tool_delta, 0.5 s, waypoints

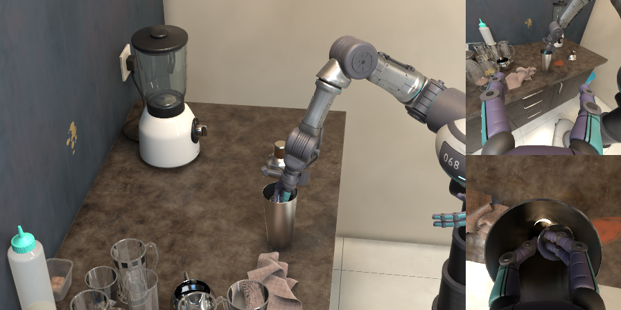R 75 1136 1431, -29 96 -3, -10 0 99, 3, tips 0 -8 95, 8 7 95, -8 7 96. L 386 937 1155, -75 30 59, 63 4 77, 83, tips 0 50 96, 8 -49 97, -8 -49 97. Camera 1249, -2 57 82, 100 3 0

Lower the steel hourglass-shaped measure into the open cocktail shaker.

R500500500500500500507t500499500i500505501m500505501 L500500500
